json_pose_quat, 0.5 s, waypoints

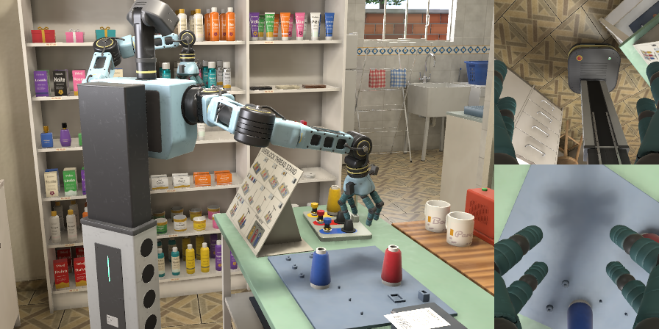R 187 -662 161, 21 -5 -98, -28 -96 -1, 55, tips 19 -36 131, 19 35 131, -19 36 131, -19 -36 131. L 472 146 438, 0 0 -100, 0 -100 0, 112, tips 19 66 131, 19 -66 131, -19 -66 131, -19 66 131. Base. Camera -1235 -1100 672, 84 48 -24, 50 -87 -1
{"right": {"position": [0.187, -0.662, 0.161], "rotation": [0.010, 0.984, -0.140, 0.107], "gripper": 0.055, "thumb": [0.019, -0.036, 0.131], "index": [0.019, 0.035, 0.131], "middle": [-0.019, 0.036, 0.131], "ring": [-0.019, -0.036, 0.131]}, "left": {"position": [0.472, 0.146, 0.438], "rotation": [0.000, -1.000, 0.000, 0.001], "gripper": 0.112, "thumb": [0.019, 0.066, 0.131], "index": [0.019, -0.066, 0.131], "middle": [-0.019, -0.066, 0.131], "ring": [-0.019, 0.066, 0.131]}, "base": [0.000, 0.000, 0.000]}

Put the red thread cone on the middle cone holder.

{"right": {"position": [0.104, -0.764, 0.152], "rotation": [0.015, 0.984, -0.140, 0.105], "index": [0.019, 0.036, 0.131]}}
